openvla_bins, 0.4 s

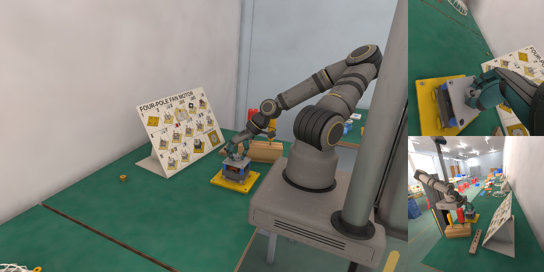R 127 80 1023, -3 90 43, -100 0 -7, 21, tips 14 23 104, 20 57 105, 6 57 105. Base. Camera 577, 1 -92 -40

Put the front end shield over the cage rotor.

127 129 127 125 128 128 19 128 128 128 128 128 128 128 128 128 128 128 128
